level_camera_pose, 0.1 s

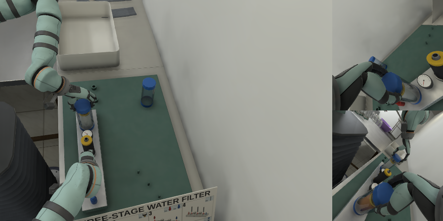R -139 792 304, 0 100 0, -12 0 99, 51, tips 12 8 104, 17 71 105, 4 71 105. L -199 792 545, -1 100 0, -93 0 -37, 50, tips 16 -9 105, 17 -72 105, 3 -72 105. Base. Camera 985, 11 81 57, 99 -14 0
R465698326500600500488500599051t500500500i500500500m500500500 L450698386499600500407500463050t500500500i500500500m500500500 B500500500

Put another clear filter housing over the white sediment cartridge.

R465698326500600499509501600035t499516498i500490499m501492499 L450698386499600501401499489035t498484498i500511499m500506499
